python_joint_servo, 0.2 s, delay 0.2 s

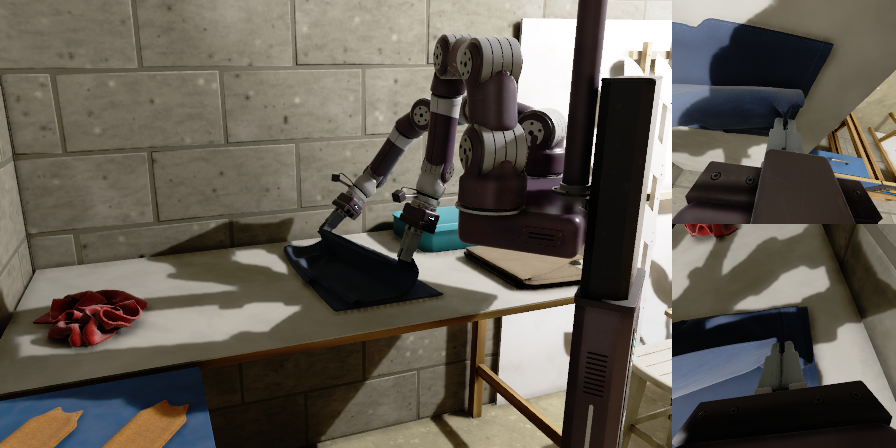R joints 9 72 14 57 78 43 52, 656 -134 876, 43 61 -67, 82 -57 1, 5. L joints -47 10 62 95 -53 28 -28, 305 48 903, 22 31 -92, -82 58 0, 4. Torso joints 769. Base. Camera -250 1231 1342, 52 -81 -27, -85 -53 -2
right.servo_j([0.159, 1.251, 0.236, 1.001, 1.361, 0.749, 0.907])
right.gripper.move(0.005)
left.servo_j([-0.826, 0.172, 1.076, 1.661, -0.918, 0.490, -0.485])
left.gripper.move(0.004)
torso.move(0.769)
base.move(0.000, 0.000, 0.000)

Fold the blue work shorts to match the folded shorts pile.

right.servo_j([0.193, 1.281, 0.297, 0.977, 1.500, 0.795, 0.753])
right.gripper.move(0.000)
left.servo_j([-0.995, 0.349, 1.139, 1.469, -0.948, 0.602, -0.313])
left.gripper.move(0.000)
